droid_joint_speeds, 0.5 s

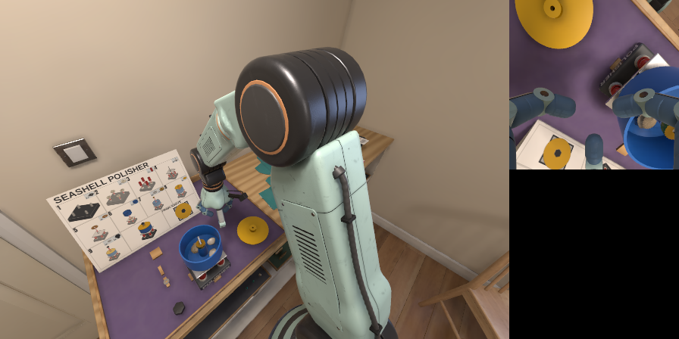R joints 3 15 115 1 45 -103, 420 -17 1022, -1 1 -100, -18 98 1, 39, tips 0 -28 132, 24 13 132, -24 14 132. Torso joints 308. Base. Camera 34 154 1571, 58 -50 -64, -65 -76 0

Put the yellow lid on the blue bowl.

[0.45, 0.28, 0.19, 0.08, -0.46, -0.52, 0.72, 0.000, 0.000, 0.000, 0.000, 0.000, 0.000, 0.000, 0.000, 0.000, 0.000, 0.000, 0.000, 0.000]
